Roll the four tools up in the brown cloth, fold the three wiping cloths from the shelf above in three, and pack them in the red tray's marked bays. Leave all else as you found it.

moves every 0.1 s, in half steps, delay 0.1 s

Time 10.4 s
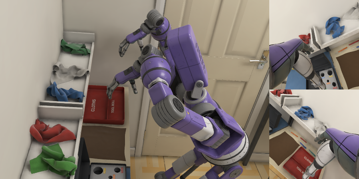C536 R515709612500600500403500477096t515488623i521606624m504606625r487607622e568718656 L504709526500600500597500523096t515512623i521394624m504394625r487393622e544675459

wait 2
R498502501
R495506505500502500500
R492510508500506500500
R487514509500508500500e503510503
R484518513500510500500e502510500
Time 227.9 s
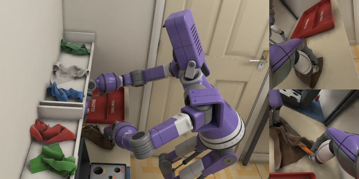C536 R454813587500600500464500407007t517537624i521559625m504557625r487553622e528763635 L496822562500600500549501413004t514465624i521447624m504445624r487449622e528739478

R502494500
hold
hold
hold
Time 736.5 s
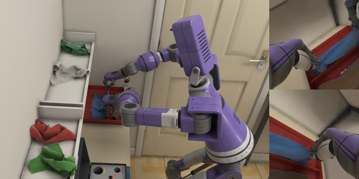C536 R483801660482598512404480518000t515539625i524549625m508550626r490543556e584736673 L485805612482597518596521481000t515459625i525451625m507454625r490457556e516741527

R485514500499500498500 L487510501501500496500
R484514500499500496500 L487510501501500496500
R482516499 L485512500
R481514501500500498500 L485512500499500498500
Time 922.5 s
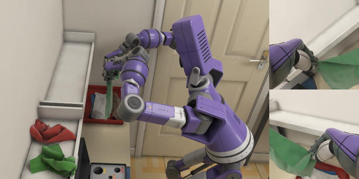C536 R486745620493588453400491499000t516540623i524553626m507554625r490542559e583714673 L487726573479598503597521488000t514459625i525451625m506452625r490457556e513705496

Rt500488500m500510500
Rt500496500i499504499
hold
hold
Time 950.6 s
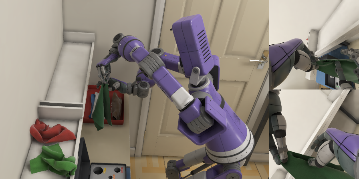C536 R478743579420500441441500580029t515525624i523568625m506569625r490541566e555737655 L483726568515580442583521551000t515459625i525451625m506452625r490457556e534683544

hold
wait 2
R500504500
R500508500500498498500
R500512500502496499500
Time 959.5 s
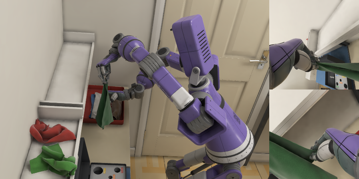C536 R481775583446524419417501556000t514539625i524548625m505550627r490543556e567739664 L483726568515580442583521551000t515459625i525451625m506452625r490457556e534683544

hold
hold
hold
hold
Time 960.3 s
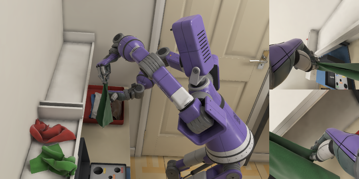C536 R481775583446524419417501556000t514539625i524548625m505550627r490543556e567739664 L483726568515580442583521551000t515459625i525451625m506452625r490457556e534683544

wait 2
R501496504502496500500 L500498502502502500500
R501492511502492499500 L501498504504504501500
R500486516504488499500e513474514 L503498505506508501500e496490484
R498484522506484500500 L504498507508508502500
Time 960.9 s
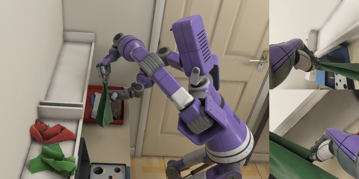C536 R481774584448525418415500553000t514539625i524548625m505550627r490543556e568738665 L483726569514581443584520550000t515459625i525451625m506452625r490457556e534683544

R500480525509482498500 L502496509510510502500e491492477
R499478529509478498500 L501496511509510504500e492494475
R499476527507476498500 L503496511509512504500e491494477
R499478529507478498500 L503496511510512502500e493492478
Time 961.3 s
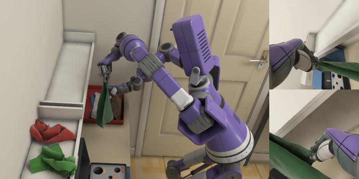C536 R481771588459530414409499542000t514539625i524548625m505550627r490543556e572732668 L483725571509584447587519545000t515459625i525451625m506452625r490457556e533681540

R501476529509478498500 L502496509510512502500e493492478
R499476529509476498500 L502496509510510502500e494494476
R499476529509476496500 L503496511512512503500e491496477
R499478527509478496500 L503496511512512503500e489498477
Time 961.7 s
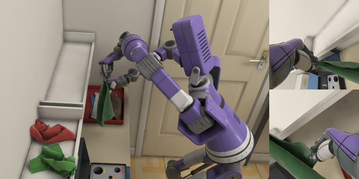C536 R482766594474535410404498527000t514539625i524548625m505550627r490543556e576730671 L484724573503588452590519539000t515459625i525451625m506452625r490457556e531679535

R499476529511478499500e509504504 L502496509510512502500e489500477
R501478529511480499500 L502496509510510502500e491500479
R502476533513482497500 L503496511510510502500e491502479
R502472532517486498500 L503496511511512505500e491500479
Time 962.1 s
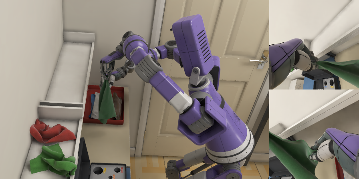C536 R482762600489542410401499512000t514539625i524548625m505550627r490543556e578730671 L484724575497591459593518533000t515459625i525451625m506452625r490457556e529679531

R502474532520494501500 L503496511511512505500e493500480
R501476529522500504500 L502496509510512502500
R503478530522502504500 L504496509510512502500
R501478527522502502500 L503496511510512502500
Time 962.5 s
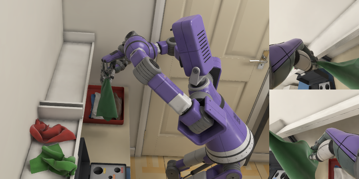C536 R483757607493553416400497506000t514539625i524548625m505550627r490543556e579724672 L485723578492594466595518527000t515459625i525451625m506451626r490457556e528679527

R501478527524504502500 L503498511512512503500
R503480528524504502500 L501498511512510503500
R503480528524504504500 L501500513510510502500
R501480527524504504500 L502502517510510502500
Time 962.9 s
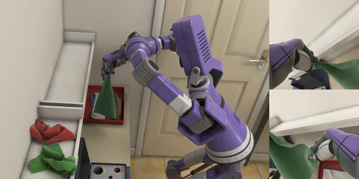C536 R483753613490566426400495508000t514539625i524548625m505550627r490543556e582717673 L485722580487596474596518520000t515459625i525451625m506451626r490457556e527678523

R501478527524504504500 L501506519510512502500
R502480525522504502500 L501508519510510501500
R504480526522504502500 L501510521508510500500
R503480528524504502500 L502512523508508500500
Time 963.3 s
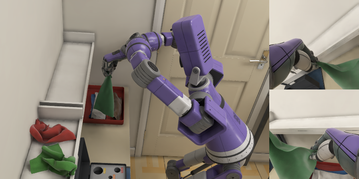C536 R484750619487577438401491510000t514539625i524548625m505550627r490543556e584712673 L485723584484597482597518514000t515459625i525451625m506451626r490457556e526679521

R503480530524504504500t503521492 L502514525508508500500
R501482529524504502500e505476497 L502514525510508501500
R502484532522504502500 L500516525508510500500
R502484532522504502500 L500516523508508500500
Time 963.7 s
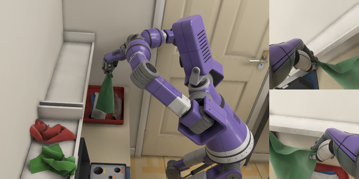C536 R484746625484586452401487511000t514539625i524548625m505550627r490543556e586708673 L486726590483598489598518509000t514459625i525451625m506451626r490457556e525681522

R503490536521504499500 L502516525508508500500e497506503
R500490539521506499500e504502501 L502516525508508500500e499504504
R500494541521506499500 L500516525508508500500
R500494541521506499500 L500516525508508500500
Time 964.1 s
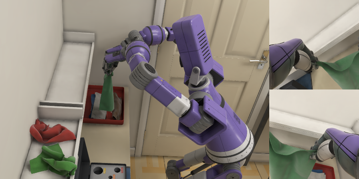C536 R485744633482592466402486512000t514539625i524549625m505550627r490543556e587706673 L486729595483598495598517505000t514459625i525451625m506451626r490457556e524682522

R500492539521506499500 L502514525508508500500
R502494540519508497500 L502514525508508500500
R502496542519508497500 L502516525508508500500
R500494541521506499500 L500516525508508500500
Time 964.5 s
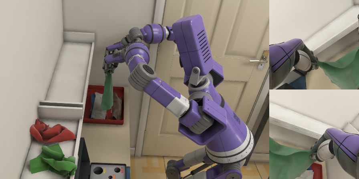C536 R485743642482596480402485515000t514539625i524549625m505550627r490543556e588706673 L486732600483599502599517500000t514459625i525451625m506451626r490457556e523685524

R500496541521506499500e500506502 L500516525508508500500
R502494542521506499500 L500514525508508500500
R501496544519506497500 L502516525508508500500
R500496539519506499500 L502516525508508500500
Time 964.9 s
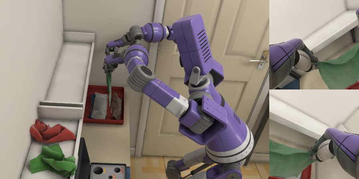C536 R485742651483598495403484517000t514539625i524549625m505550627r490543556e588706674 L486736606483598508598517495000t514459625i525451625m506451626r490457556e522688525

R501496535517506498500 L500514523508508500500
R501496529515504500500 L499512518506508500500
R500496523513504499500 L501508513
R500498516509502498500 L499506510504502499500
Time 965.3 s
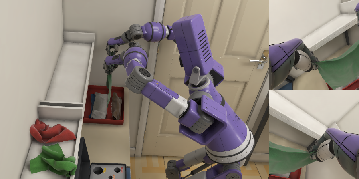C536 R485741659484598507403483518000t514539625i524549625m505550627r490543556e588706674 L486739611484598514598517491000t514459625i525452625m507451626r490457556e521691526

hold
R500500502502500500500
hold
hold
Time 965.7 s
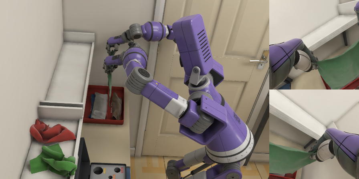C536 R485741662485598512403483519000t514539625i524549625m505550627r490543556e588706673 L486739612485598516598517490000t514458625i525452625m507451626r490457556e520692526

hold
hold
hold
hold
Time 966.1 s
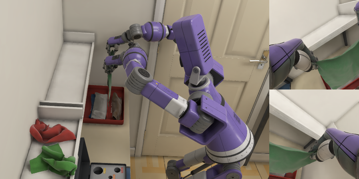C536 R485741661484598512403482519000t514539625i524549625m505550627r490543556e588706673 L486739612485598516598517490000t514458625i525452625m507451626r490457556e520691526

hold
hold
hold
hold
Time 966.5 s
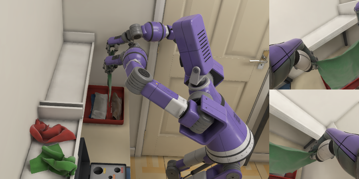C536 R485741661484598512403482519000t514539625i524549625m505550627r490543556e588706673 L486739612485598516598517490000t514458625i525452625m507451626r490457556e520691526

hold
hold
hold
hold
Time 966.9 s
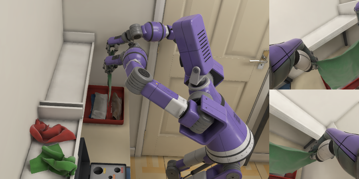C536 R485741661484598512403482519000t514539625i524549625m505550627r490543556e588706673 L486739612485598516598517490000t514458625i525452625m507451626r490457556e520691526

R500502500 L500502500500502502500
R500504500 L498504500
R499508498501500502500 L497508497500500502500
R497510497501500504500 L495510497501500504500
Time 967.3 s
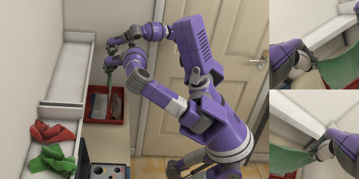C536 R485741661484598512403482519000t514539625i524549625m505550627r490543556e588706673 L486740612484597516598518489000t514458625i525452625m507451626r490457556e520692526

R497512495501500504500 L493510496501500504500
R497512495501500504500 L491512496501500504500
R499514496501500504500 L491512496501500504500
R499514498501500504500 L493514496500500506500
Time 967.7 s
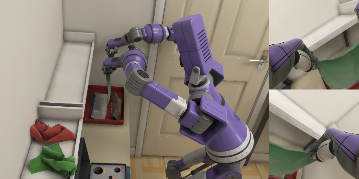C536 R484743661481597513404479518000t514539625i524549625m505550627r490543556e589707674 L484742611481597516597521490000t514458625i525452625m507451626r490457556e520693525

R499514498500500506500 L493514496
R497514495 L493514496499500504500
R499516498501500504500 L493514496501500504500e501498502
R499516498501500504500e504502501 L495514497501500504500e500500498
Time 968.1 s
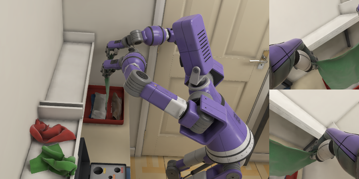C536 R484746660478597513405476518000t514540625i524549625m505550627r490543556e589709674 L483745610478596516596524489000t514459625i525452625m507451626r490457556e519694524

R500516498501500504500 L496516499501500504500
R500514498501500504500 L498516500501500504500
R500518498 L500518500499500504500
R500518500501500504500 L500518498499500504500
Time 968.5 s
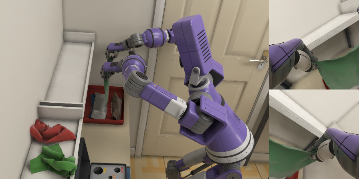C536 R484750660475596514406473518000t514540625i524549625m505550627r490543556e590710675 L482748610475595517596527490000t514459625i525452625m506451626r490457556e519695525

R502518500 L500518498501500504500
R502516500 L500518500501500504500
R502514500500500502500 L500516500
R500512500 L502514500500500502500
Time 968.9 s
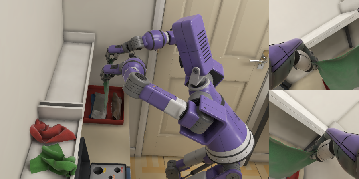C536 R484753659473595514406471518000t514540625i524549625m505550627r490543556e591711675 L482752610472594517595530490000t514459625i525452625m506451626r490457556e518697525

R500510500501500502500 L500510500
R500506500 L500506500500500502500
L500504500
hold
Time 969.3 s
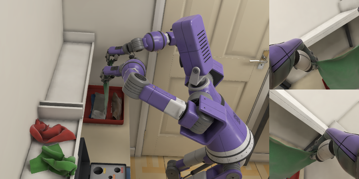C536 R484755660472595515406470518000t514540625i524549625m505550627r490543556e591712675 L482753610471594517595531490000t514459625i525452625m506451626r490457556e518698525

hold
hold
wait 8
R500502500
R498504500500500502500 L498502500
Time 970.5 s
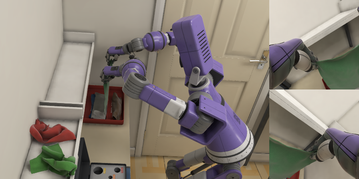C536 R484755660472595515406470518000t514540625i524549625m505550627r490543556e591712675 L482754610471594517594531490000t514459625i525452625m506451626r490457556e518698526

R496506499 L496506499
R494510499500500502500 L494510500501500502500
R492514498499500504500 L492514500501500504500
R488516499501500504500 L490516499501500504500e499506504
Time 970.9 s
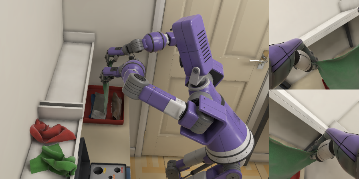C536 R483756659471595514407468518000t514540625i524549625m505550627r490543556e591713675 L481755610470594517594532490000t514459625i525452625m506451626r490457556e518699525

R486516498501500504500 L490518499501500504500e500504502
R486516498501500504500 L488516499501498504500
R485516500500500506500 L488516499501498504500
R485514500500500506500 L486514498501500504500
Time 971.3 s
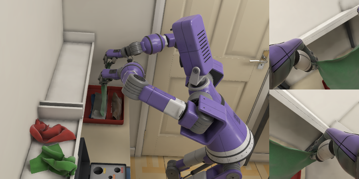C536 R480760659468593515408465518000t514540625i524549625m505550627r490543556e589714675 L478758610467593517593535491000t514459625i525452625m506451626r490457556e517700526

R486514498500500506500 L485514500501500504500
R484512498 L484514500500500506500
R484514498501500504500 L486514498500500506500
R484512500500500506500 L486514498500500506500
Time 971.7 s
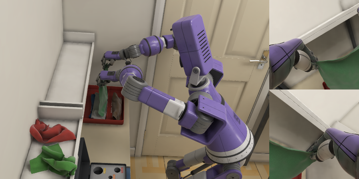C536 R477762659464592515409462518000t514540625i524549625m505550627r490543556e587715674 L475761610464591518592538491000t514459625i525452625m506451626r490457556e517703527

R484514500500500506500 L486514498501500504500
R484514500503500505500 L485512500501500504500
R484514498503500505500 L486512498501500504500
R484512498501500504500 L486514498500500506500
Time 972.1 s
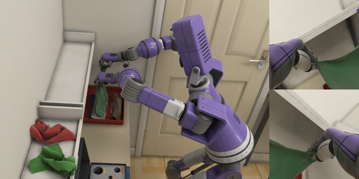C536 R473765659461591516411458517000t514540625i524549625m505550627r490543556e584717674 L472764610461590518591541491000t514459625i525452625m506451626r490457556e516705527

R485514500500500506500 L488514499500500506500
R484514500500500506500 L487514501500500506500
R484514500501500504500e485504494 L485514500501500504500
R484512498501500504500e483500494 L485514500501500504500
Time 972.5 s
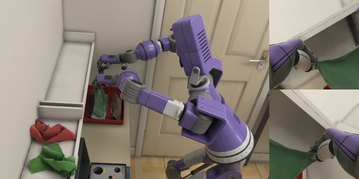C536 R470768659457589516412455517000t514540625i524549625m505550627r490543556e582719673 L469767610457588518589545491000t514459625i525452625m506451626r490457556e516708528

R485514500500500506500e487504495 L485512500500500506500
R486516498500500506500e488514497 L488516499500500506500e497526495
R485512500500500506500 L485510500500500506500e495526495
R485516500501500504500 L486516498501500504500e495530497
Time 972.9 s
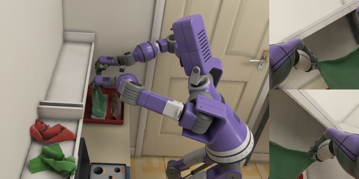C536 R467771659454587517414452517000t514540625i524549625m505550627r490543556e579720672 L466769610454587519587548491000t514459625i525452625m506451626r490457556e516711528

R484510500502500507500 L485510500500500506500e499516498
R484512498 L486514498500500506500e500514502
R486514498501500504500 L486514498500500506500
R484512500500500506500 L488512499501500504500
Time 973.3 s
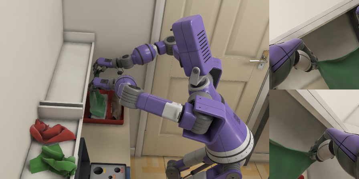C536 R463773659451585518416449516000t514540625i524549625m505550627r490543556e576723671 L463772609450585519585552492000t514459625i525452625m506451626r490457556e515715528

R485516500500500506500 L488514499501500504500e498522500
R484514498500500506500 L485514500500500506500e499526498
R485512500500500506500 L486514498500500506500e498530500
R486510498501500504500 L488510499
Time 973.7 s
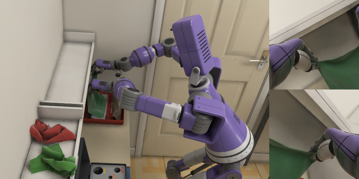C536 R460776659448583518418445516000t514540625i524549625m505550627r490543556e574726670 L460775609447583519583555492000t514459625i525452625m506451626r490457556e515719528

R490510499501500504500 L490510499501500504500
R492508500 L492508500
R494504500501500502500 L496506501
hold
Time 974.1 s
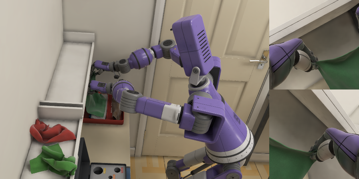C536 R458777659446582518419443516000t514540625i524549625m505550627r490543556e572728669 L458776609445581520582557492000t514459625i525452625m506451626r490457556e515722528

R500502500 L500500500
hold
hold
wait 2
R502496499 L502496500
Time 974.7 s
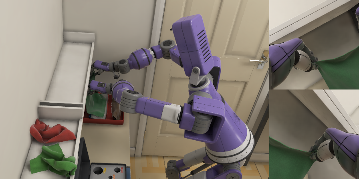C536 R458778659445582519420443515000t514540625i524549625m505550627r490543556e572729668 L458776609445581520582557492000t514459625i525452625m506451626r490457556e515723528

R506492500500500498500 L506492500
R510488501499502496500 L508488500500500498500
R514484502499502496500 L510486501499500496500
R514480502499502496500 L513482499500500494500
